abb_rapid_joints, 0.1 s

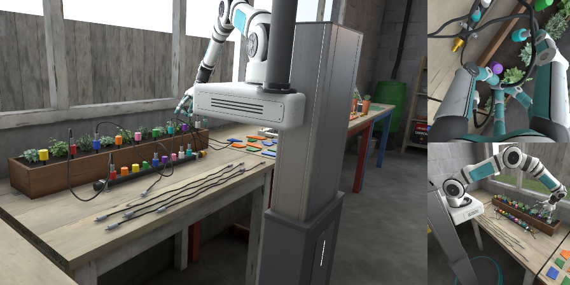R joints 35 62 67 25 61 -36, 642 -294 179, 12 37 -92, 97 -23 4, 9, tips 0 -13 132, 89 -29 145, 7 10 132, -7 11 133, -98 -32 141. Torso joints 872. Base. Camera -383 826 455, 59 -77 -25, -78 -62 5
MoveAbsJ [35.0,61.6,66.6,25.2,61.0,-36.4], vmax, fine, tool0;
g_MoveTo 9.4;
Set_thumb [0.0,-12.9,132.2];
Set_index [89.0,-28.9,145.0];
Set_middle [6.7,10.0,132.2];
Set_ring [-6.6,11.3,132.6];
Set_little [-97.9,-31.9,141.4];
Set_torso [871.5];
Set_base [0.0,0.0,0.0];

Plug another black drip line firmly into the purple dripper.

MoveAbsJ [36.9,63.3,66.0,33.6,64.5,-38.4], vmax, fine, tool0;
g_MoveTo 0.0;
Set_thumb [0.0,-7.9,129.2];
Set_index [89.1,-28.9,145.0];
Set_middle [3.7,5.0,128.2];
Set_ring [-3.6,5.3,128.7];
Set_little [-100.1,-32.3,140.3];
